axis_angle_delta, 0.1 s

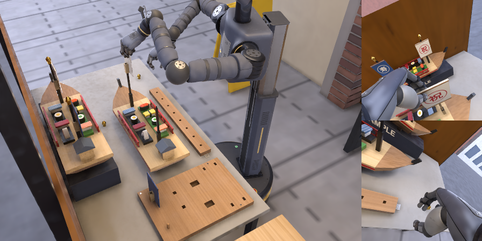R 430 -300 113, 0 0 -100, 100 0 0, 30, tips 15 24 124, 24 69 125, 6 70 125, -10 40 66, -21 39 60. L 576 -16 381, 15 -24 -96, -94 -34 -6, 0, tips 14 -40 124, 23 -54 125, 5 -54 125, -10 -43 56, -22 -41 51. Base. Camera 532 1384 1205, -10 -73 -67, -99 15 -1

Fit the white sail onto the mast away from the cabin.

right position: 0.0 0.0 0.0; gripper: 3.1; thumb: 0.0 0.0 0.0; index: 0.0 0.0 0.0; middle: 0.0 0.0 0.0; ring: -0.1 0.0 0.0; little: 0.0 0.0 0.1
left position: 0.0 0.0 -0.5; rotation: -0.43 -0.87 0.26 0.1; thumb: 0.2 -2.0 -0.8; index: -0.2 1.0 -0.4; middle: 0.0 1.0 -0.5; ring: 0.0 0.0 0.0; little: 0.0 0.0 0.0
base: 0.0 0.0 0.0
